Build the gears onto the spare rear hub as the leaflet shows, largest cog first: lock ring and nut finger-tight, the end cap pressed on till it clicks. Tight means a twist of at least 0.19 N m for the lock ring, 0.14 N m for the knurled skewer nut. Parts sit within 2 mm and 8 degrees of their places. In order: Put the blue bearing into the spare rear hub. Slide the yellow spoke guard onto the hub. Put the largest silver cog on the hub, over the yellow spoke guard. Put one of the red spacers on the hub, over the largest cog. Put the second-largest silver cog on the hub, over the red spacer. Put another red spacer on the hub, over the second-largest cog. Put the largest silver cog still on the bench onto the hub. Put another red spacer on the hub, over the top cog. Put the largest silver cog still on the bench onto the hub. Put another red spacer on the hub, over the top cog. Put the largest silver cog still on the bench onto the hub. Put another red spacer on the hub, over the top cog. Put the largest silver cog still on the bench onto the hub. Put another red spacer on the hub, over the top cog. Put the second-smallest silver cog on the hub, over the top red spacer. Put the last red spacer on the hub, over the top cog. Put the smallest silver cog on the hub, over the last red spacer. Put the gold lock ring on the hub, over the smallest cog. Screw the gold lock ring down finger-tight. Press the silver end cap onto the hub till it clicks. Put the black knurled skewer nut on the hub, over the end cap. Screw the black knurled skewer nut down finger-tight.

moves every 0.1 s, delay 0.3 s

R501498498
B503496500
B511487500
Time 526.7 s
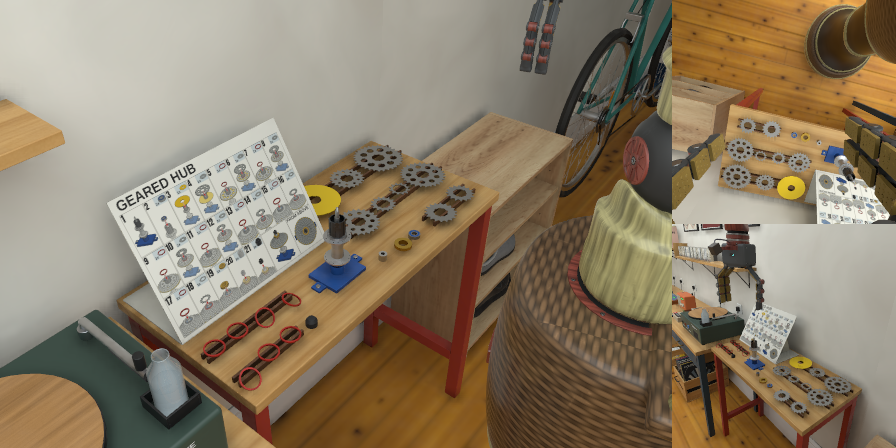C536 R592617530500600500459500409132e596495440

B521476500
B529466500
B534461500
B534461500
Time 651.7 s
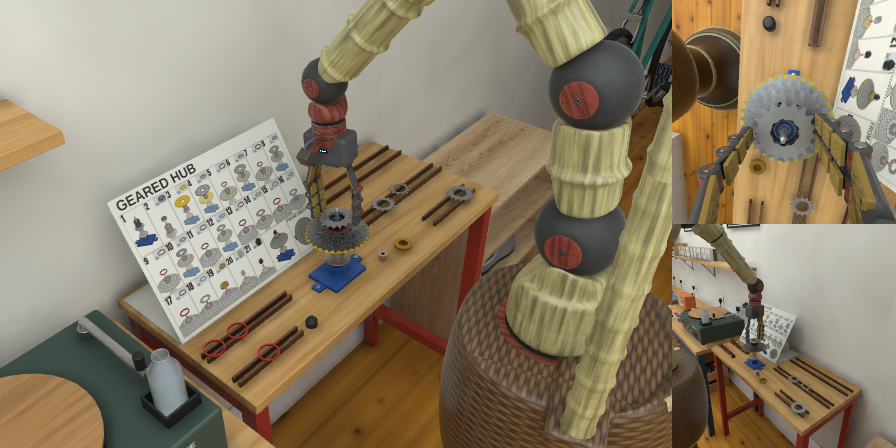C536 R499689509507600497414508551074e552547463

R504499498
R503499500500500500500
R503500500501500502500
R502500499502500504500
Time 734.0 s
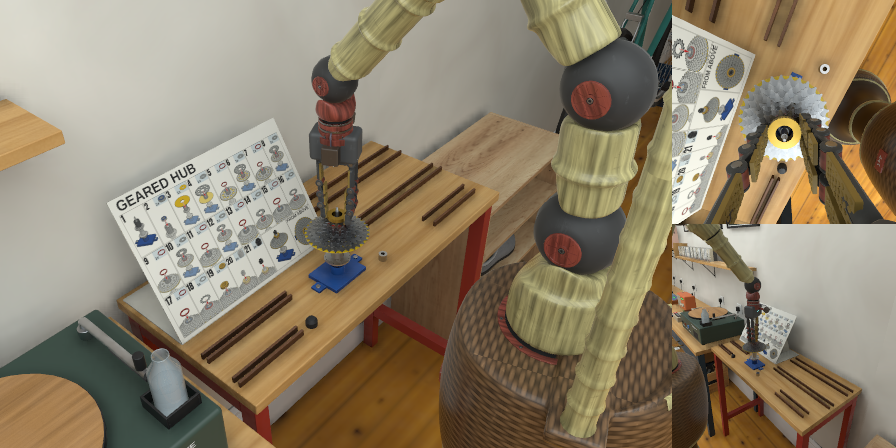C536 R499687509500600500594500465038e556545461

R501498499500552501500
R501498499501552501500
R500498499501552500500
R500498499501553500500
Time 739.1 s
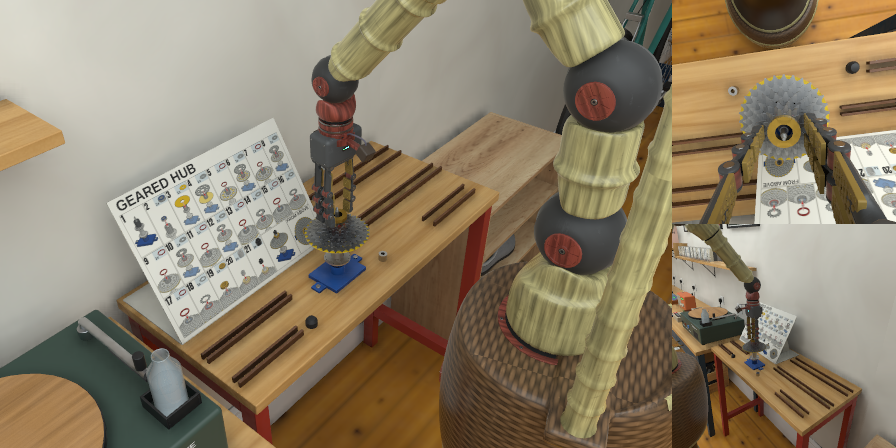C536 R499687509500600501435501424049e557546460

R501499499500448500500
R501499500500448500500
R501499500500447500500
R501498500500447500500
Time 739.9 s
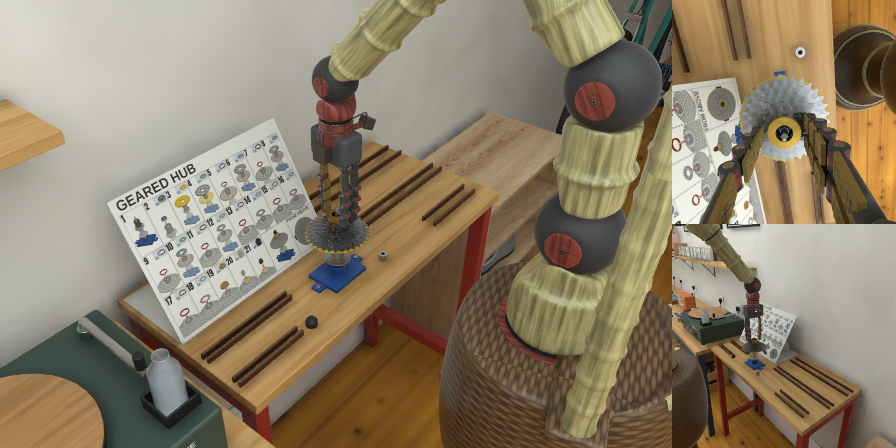C536 R499687509500600500577500436049e557546460

R501498500500489500500
hold
hold
R501499499500501500460
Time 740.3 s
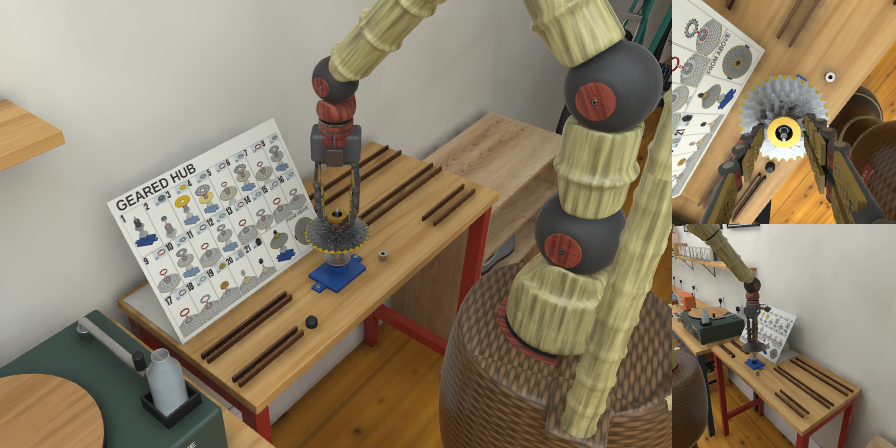C536 R499687509500600501600500495049e557546460

R501499499500500500460
R501499500500500500460
hold
hold
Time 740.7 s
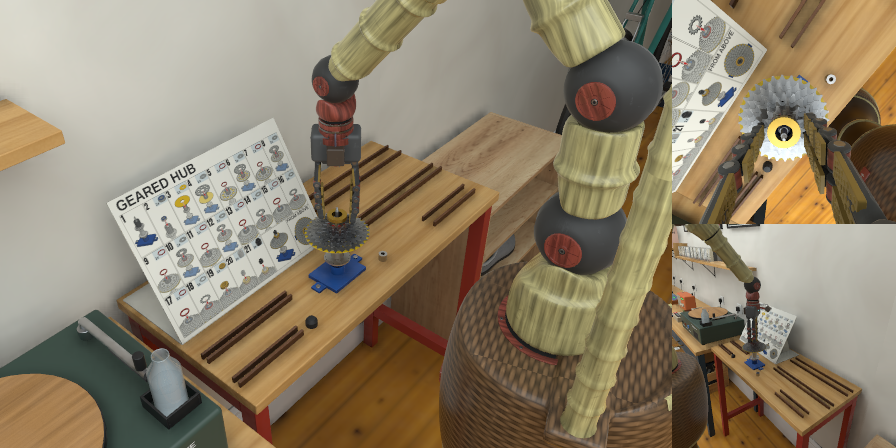C536 R499687509500600500600500496049e557546460

R501498499500500500460
R501498499500500500461
hold
hold
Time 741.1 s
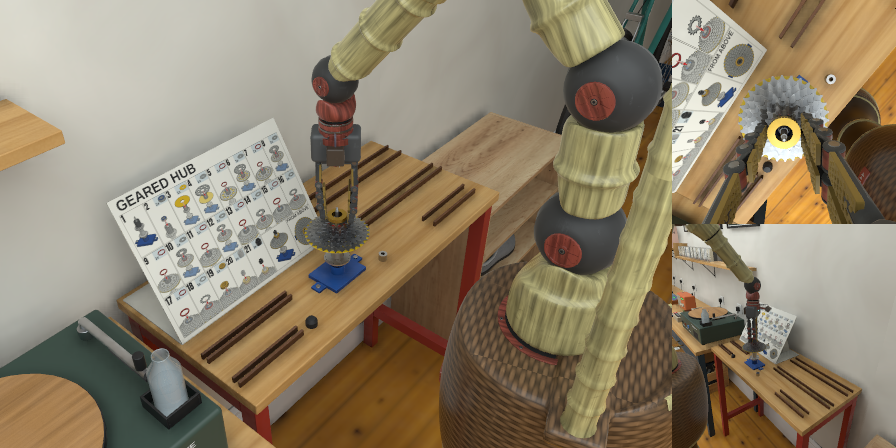C536 R499687509500600500600500496039e557546460

hold
R501498499500504500500
R501498499500522500500
R501498499500541500500
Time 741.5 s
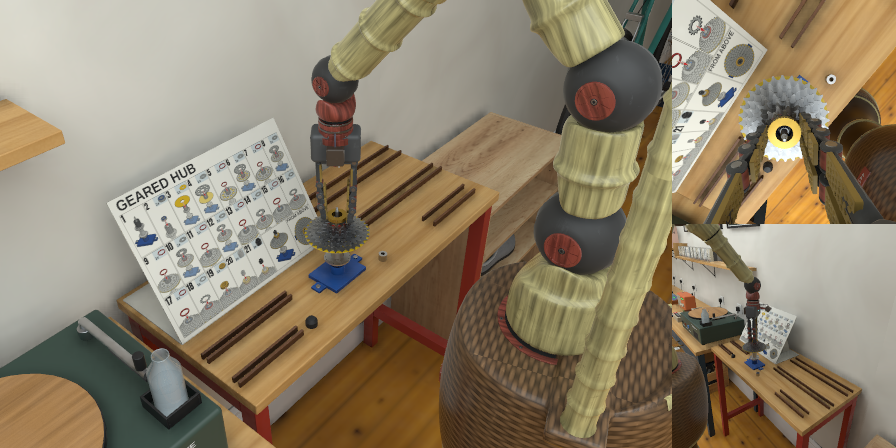C536 R499687509500600500600500496038e557546460

R501498499500550500500
R501498499500552500500
R501498499500552500500
R501498499500552500500
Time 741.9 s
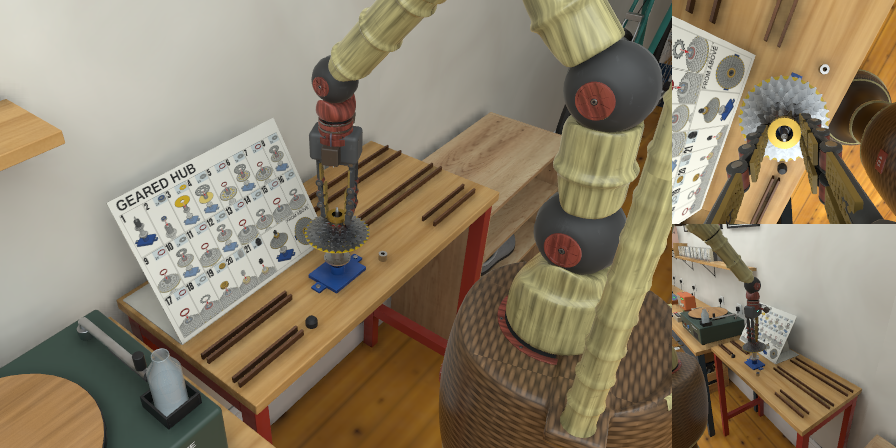C536 R499687509500600500594500465037e557546460

R500498499500553500500
R500498499501553500500
R500498499501552500500
R500498499501552501500
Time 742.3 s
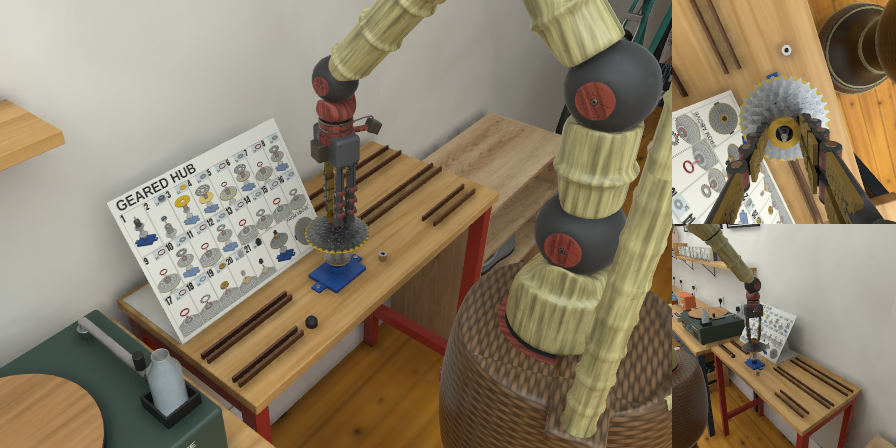C536 R499687509501600500542500409037e557546460

R500498499501552501500
R500498499501552500500
R500498500501552500500
R500498500501552500500
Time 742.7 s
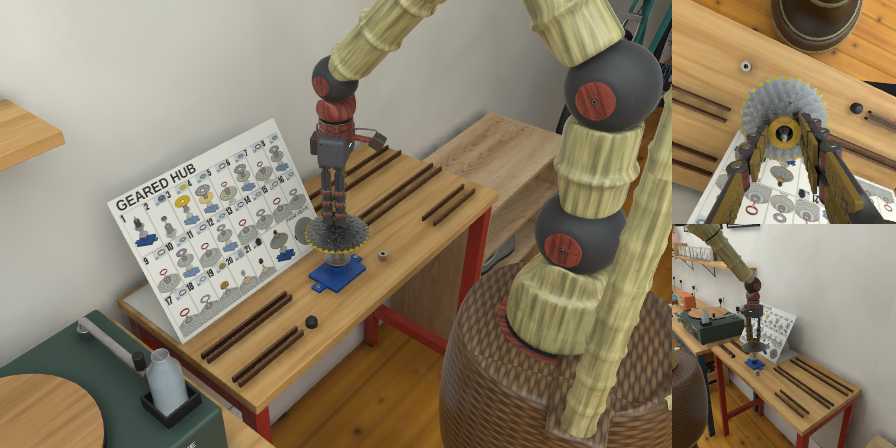C536 R499687509500600500466500406037e557546460

R500498500501553500500
R500498500501553500500
R500498500501552500500
R500498500501552500500
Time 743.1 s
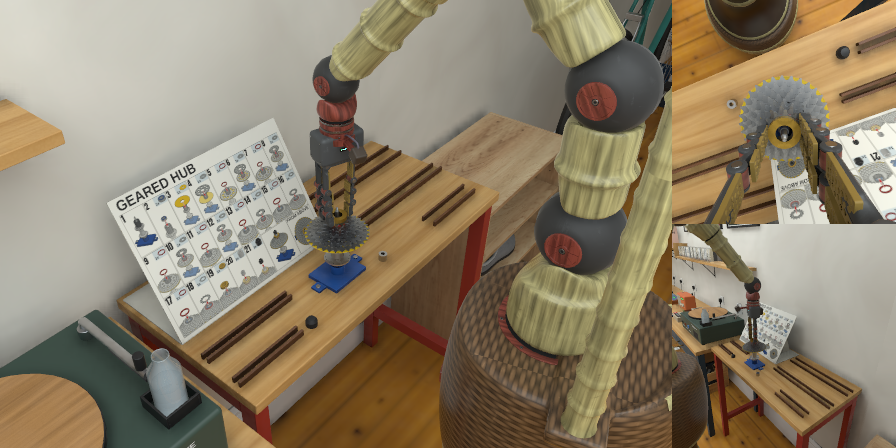C536 R499687509500600500409500457037e557546460

R500498500501552499500
R500498500500552500500
R501498500500552500500
R501498500500552500500
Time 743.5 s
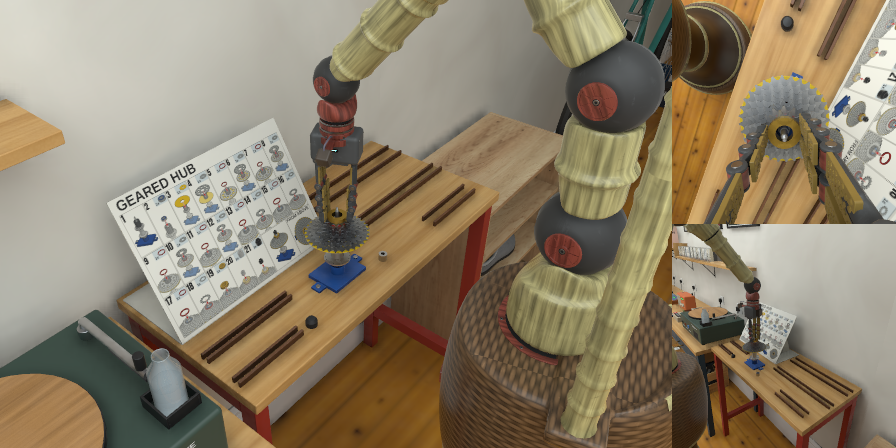C536 R499687509500600500406500534037e557546460

R501498500500552500500
R501498500500553500500
R501498500500553500500
R501498500500549500500
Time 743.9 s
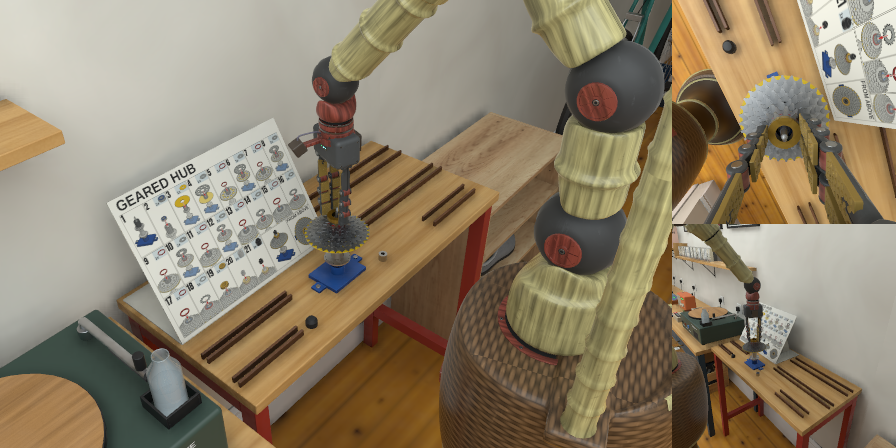C536 R499687509500600500457500590037e557546460

R501498500500530500500
R501498500500511500500
hold
hold
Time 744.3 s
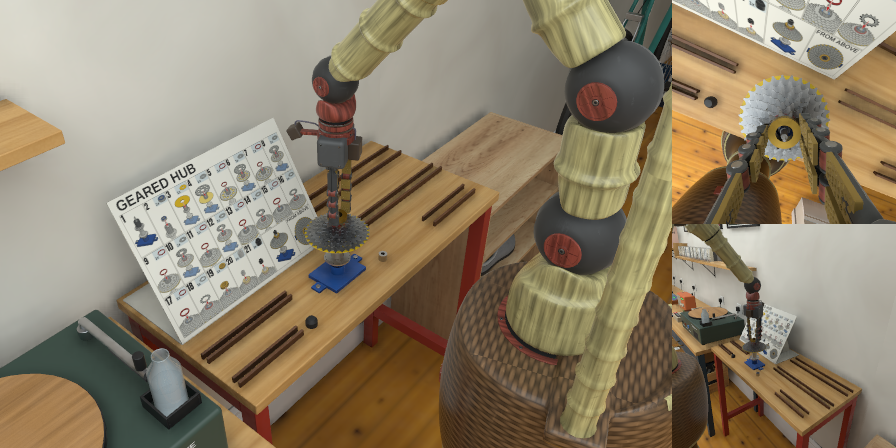C536 R499687509500600500532500595037e557546460

hold
hold
R502497500
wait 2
R502497501500500500514
R502497501500500500511
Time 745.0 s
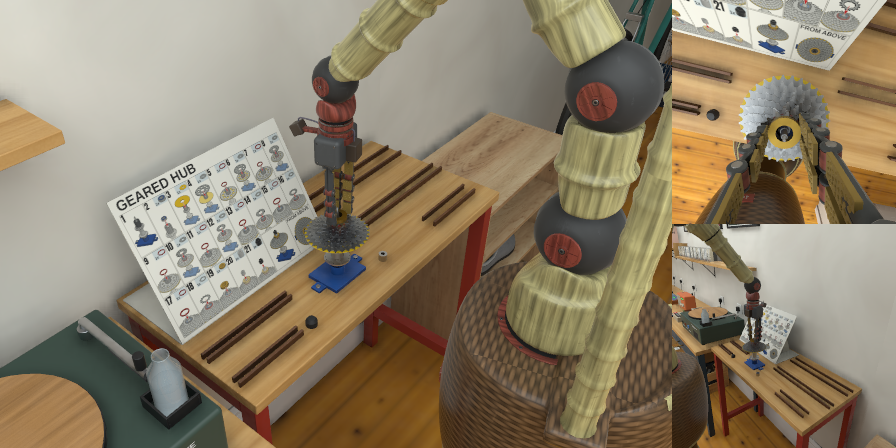C536 R499687509500600500541500591037e557546460

hold
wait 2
R502498500
hold
hold
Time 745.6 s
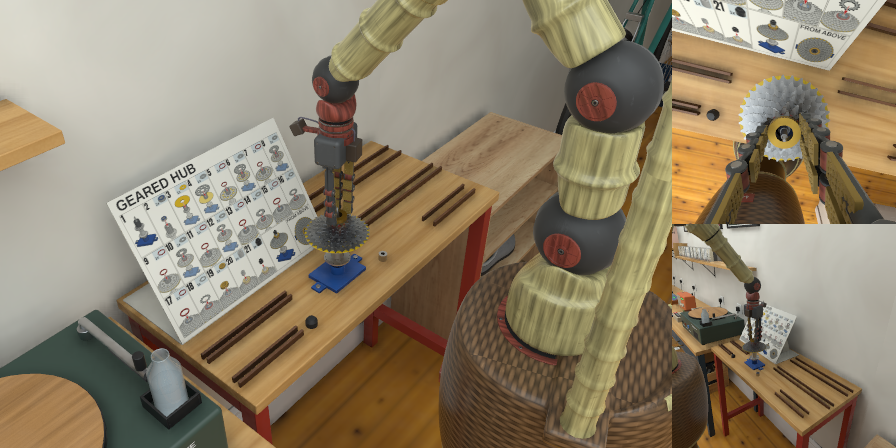C536 R499687509500600500541500591040e557546460

R500499499500488500500
R501499499500467500500
R501498500500453500500
R501498500500448500500
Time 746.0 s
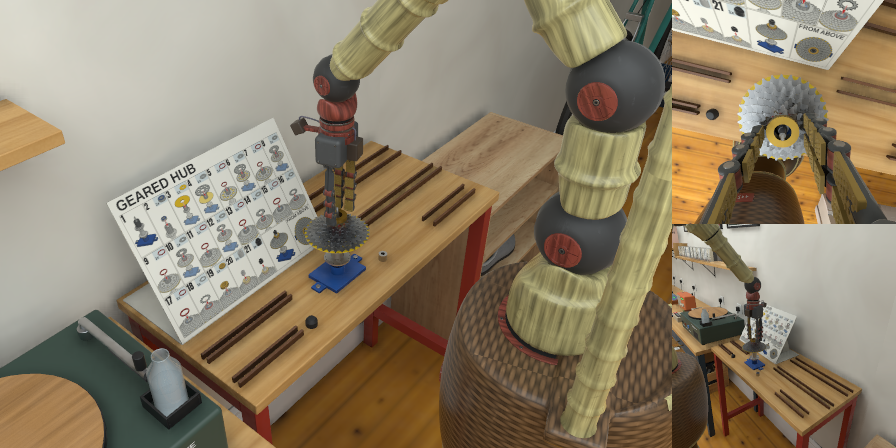C536 R499687510500600500541500591049e557546460

R501498499500448500500
R501499499500448500500
R501499500500448500500
R501499500500448500500
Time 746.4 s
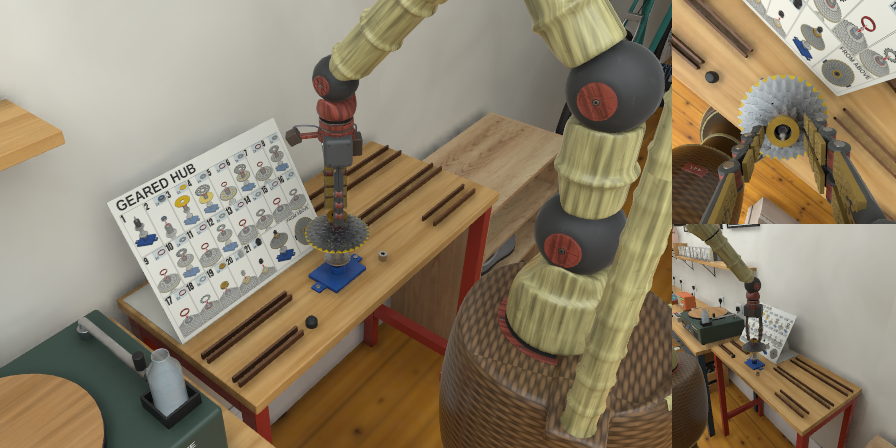C536 R499687510500600500481500598049e557546460

R501498500500448500500
R501498499500448500500
R501498499500448500500
R501499500499448500500
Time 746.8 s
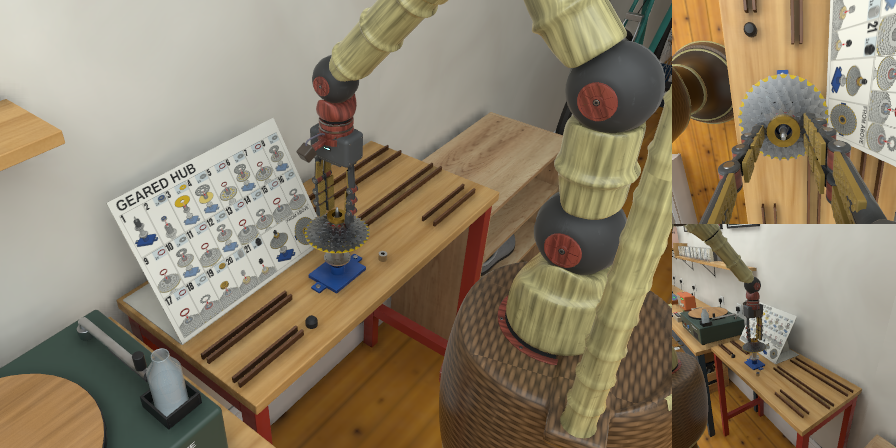C536 R499687509500600501418500557049e557546460

R501499500499448500500
R501499500500448500500
R501498500500447500500
R501498499500447500500
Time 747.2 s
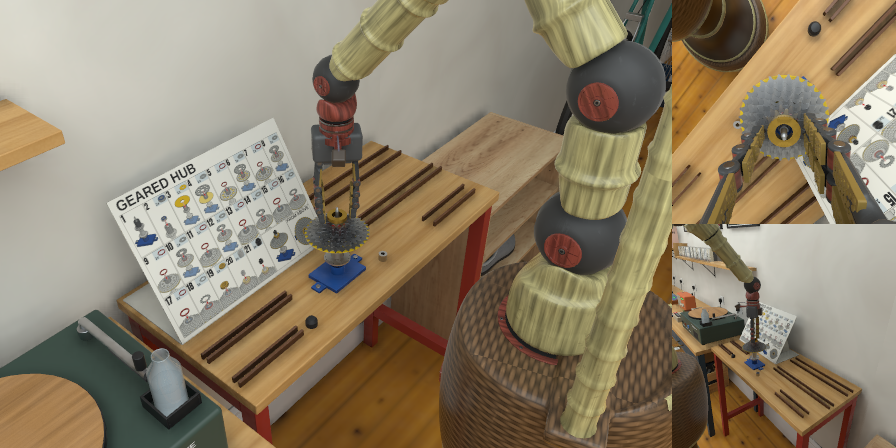C536 R499687509500600500402500482049e557546460

R501499499500448500500
R501499499500448500500
R501498500500448500500
R501498500500448500500
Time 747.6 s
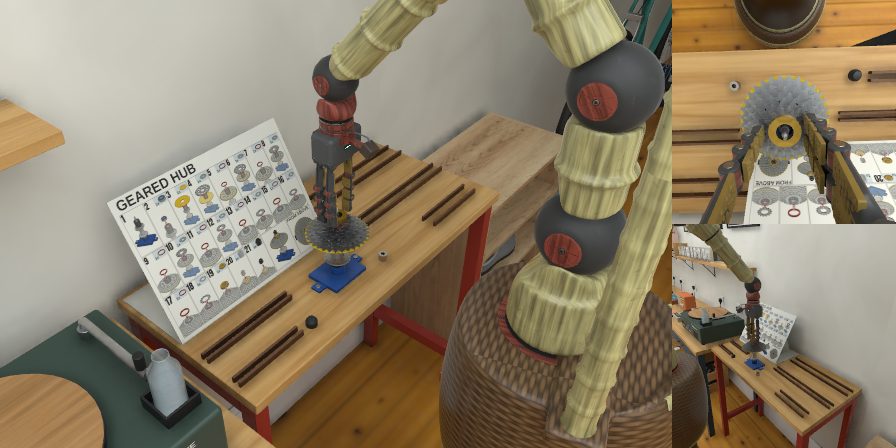C536 R499687509500600500444500417049e557546460

R501499500500448500500
R501499500500448500500
R501498500500448500500
R501498499500448500500
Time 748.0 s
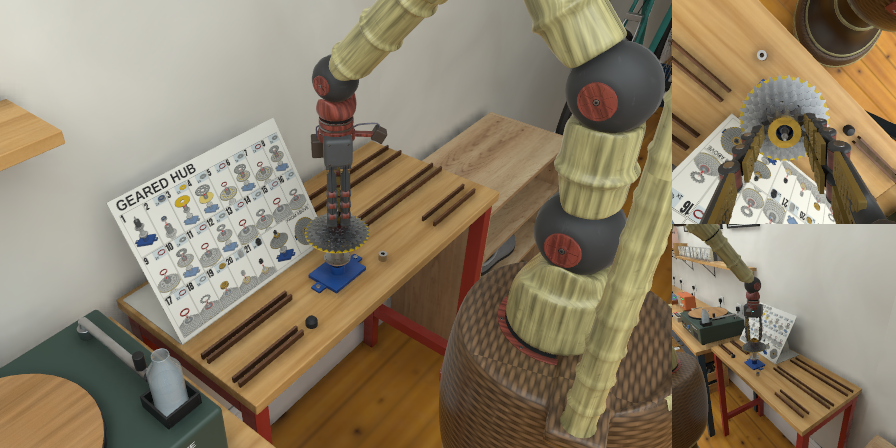C536 R499687509500600500518500402049e557546460

R501498499500448500500
R501499499500448500500
R501499500500459500500
R501499500500480500500
